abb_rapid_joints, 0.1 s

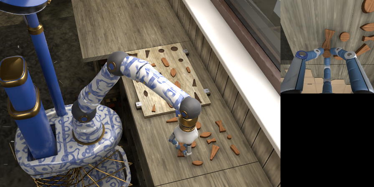R joints 7 27 -50 81 21 82 -27, 419 -313 861, 1 0 -100, 87 -50 0, 20, tips 0 -19 146, 15 8 146, -16 9 146. Torso joints 274. Base. Camera 90 -921 1943, 16 64 -75, 97 -25 0
MoveAbsJ [7.1,26.8,-49.9,80.5,20.7,81.9,-27.0], vmax, fine, tool0;
g_MoveTo 19.7;
Set_thumb [0.0,-18.9,145.8];
Set_index [14.6,8.1,146.2];
Set_middle [-15.7,9.0,145.7];
Set_torso [273.8];
Set_base [0.0,0.0,0.0];

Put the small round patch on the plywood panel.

MoveAbsJ [-1.4,23.1,-49.8,84.5,17.9,80.7,-19.4], vmax, fine, tool0;
g_MoveTo 4.5;
Set_thumb [0.0,-11.8,142.7];
Set_index [5.2,2.7,141.4];
Set_middle [-6.6,3.8,140.9];
Set_base [0.2,0.0,0.0];
